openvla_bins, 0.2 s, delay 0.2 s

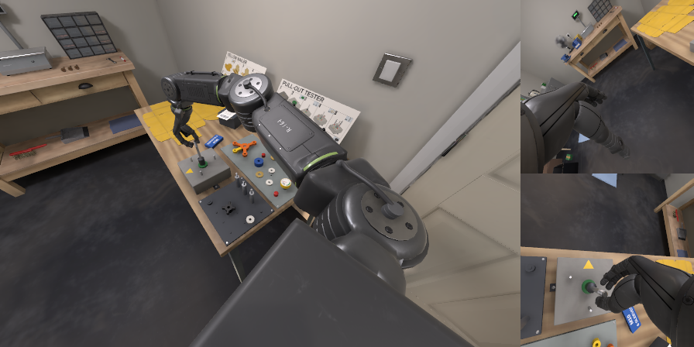R -253 -118 661, 45 60 66, -89 27 37, 19, tips 12 23 104, 20 55 106, 6 55 105, -9 34 55, -18 33 50. L -468 113 235, 0 66 75, 74 50 -44, 81, tips 13 10 103, 18 -89 104, 3 -90 105, -11 -90 102, -24 -88 86. Base. Head -48 49. Camera 594, 0 -66 -75

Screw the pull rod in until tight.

128 128 128 129 77 68 49 128 129 128 128 124 128 128 125 128 128 128 128 128 128 128 128 128 128 128 128 128 255 128 128 128 128 128 128 128 128 128 128 128 128 128 128 128 128 128 128 128 128
